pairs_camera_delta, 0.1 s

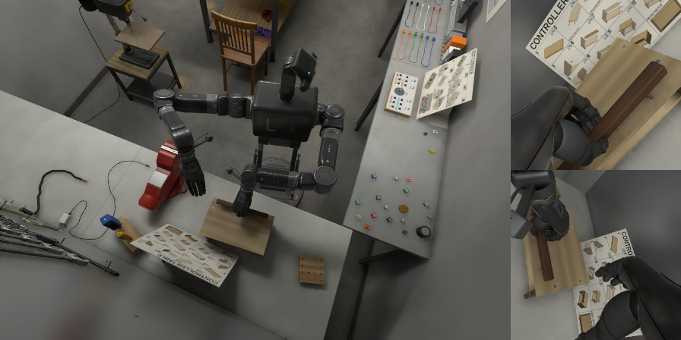R -249 51 1128, -15 47 87, 44 82 -37, 96, tips 15 -9 124, 21 103 125, 4 103 125, -13 103 121, -28 101 104. L -63 183 1238, 12 46 88, 49 -80 35, 16, tips 15 -32 124, 21 -64 125, 4 -61 125, -12 -58 122, -28 -60 109. Base. Camera 1380, -1 -41 -91

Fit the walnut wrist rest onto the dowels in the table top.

R: position x=+0 y=+0 z=+0 thumb thumb_x=+1 thumb_y=+0 thumb_z=+0 index index_x=+0 index_y=+0 index_z=+0 middle middle_x=+0 middle_y=+0 middle_z=+0 little little_x=+0 little_y=+1 little_z=-1 | L: position x=+2 y=-1 z=+0 grip=-15 thumb thumb_x=+0 thumb_y=-24 thumb_z=-9 index index_x=-1 index_y=+15 index_z=-5 middle middle_x=+1 middle_y=+8 middle_z=-4 ring ring_x=+1 ring_y=+3 ring_z=-1 little little_x=+0 little_y=+0 little_z=+0 | base forward=+0 left=+0 turn_left=+0.0
